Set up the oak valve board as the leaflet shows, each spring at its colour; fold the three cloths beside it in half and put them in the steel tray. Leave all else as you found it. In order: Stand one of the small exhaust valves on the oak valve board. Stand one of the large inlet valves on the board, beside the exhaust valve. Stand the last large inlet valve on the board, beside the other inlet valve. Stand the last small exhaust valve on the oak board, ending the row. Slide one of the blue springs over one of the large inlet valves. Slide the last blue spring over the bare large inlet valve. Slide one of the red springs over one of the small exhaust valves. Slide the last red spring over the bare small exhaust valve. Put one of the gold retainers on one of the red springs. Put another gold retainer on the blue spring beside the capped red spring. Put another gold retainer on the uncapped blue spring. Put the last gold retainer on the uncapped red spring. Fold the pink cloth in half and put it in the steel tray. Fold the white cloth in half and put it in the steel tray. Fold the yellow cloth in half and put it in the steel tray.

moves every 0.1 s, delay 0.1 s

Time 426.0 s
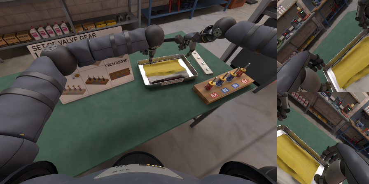C555 R562599379496599512464487592062t515508624i521586626m504584626r487584622l472588609e618546285 L512599368499599512505512401060t515490625i521415625m504416626r488417622l471412609e436560314 E500555

R487493465501503501500t500480499i500516500m500523500l501514494 L487493471502503500500t500522498i500482500m500478500r500479499l501484493e477495498
R486493464502503501500t500488498e512497483 L484493471502503500500i500491499r500486499l500488494
R484494465502503501500i500505499r500506499l500506497e510495485 L481494472501503500500i500496499r500491500l499494497
R481494467501504500500l500502499 L478494474501504500500r500495500
R477496469500504500500i500503499l500501500 L475496476501504500500
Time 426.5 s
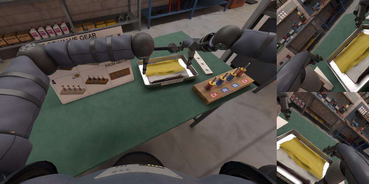C555 R554595361495599516470484594096t515489623i521604625m504606626r487606621l472604602e624544277 L503595353500599516499516401096t515512623i521396625m504394626r488394622l472395602e422558312 E500555

R474496472501504501500t500499500l500501500 L472496479501504500500
R472497473501504501500 L470496480501504500500
R471496473501504500500 L469496480501504501500
R471496473501504500500 L468496481500504501500
R471497473501504500500 L468497481500504500500
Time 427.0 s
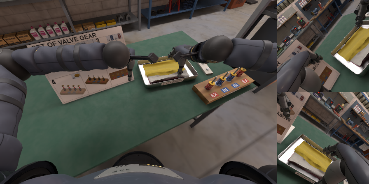C555 R539593345496598519478481596096t515487623i521606624m504606626r487607621l473603603e622544281 L487593342501598519492519402096t515512623i521395624m504394626r488393622l472396602e403558305 E500555

R472497474500503500500e483493519 L469497481501504500500
R475497477500503500500e482492519 L473497483501504500500
R479498480501503500500e485495517 L478497486501503500500
R485499485e487497513 L483499489500502500500
R491499491500501500500 L489499493
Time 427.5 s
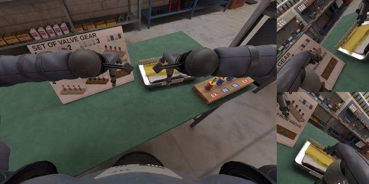C555 R527592334497598521484479596096t515488623i521606624m504606626r487607621l473603603e614541290 L473592333503598521486521403096t515512623i521395624m504394626r488393622l472396602e388558293 E500555

R496499496 L495499497
hold
R500500500 L501500500
hold
hold
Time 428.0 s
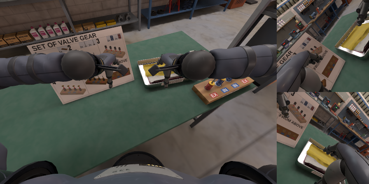C555 R526592333497598520484479597096t515488623i521606624m504606626r487607621l473603603e612541291 L472592332503598520485521403096t515512623i521395624m504394626r488393622l472396602e386558292 E500555

hold
hold
hold
hold
hold
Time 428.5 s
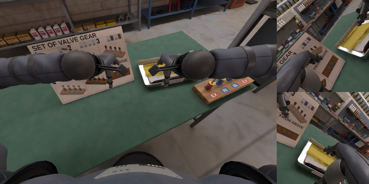C555 R526592333497598520484479597096t515488623i521606624m504606626r487607621l473603603e612541291 L472592332503598520485521403096t515512623i521395624m504394626r488393622l472396602e386558292 E500555

hold
hold
hold
hold
hold
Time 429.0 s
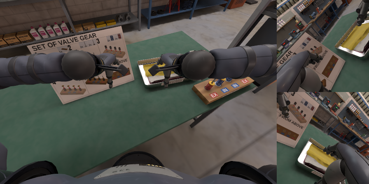C555 R526592333497598520484479597096t515488623i521606624m504606626r487607621l473603603e612541291 L472592332503598520485521403096t515512623i521395624m504394626r488393622l472396602e386558292 E500555

done
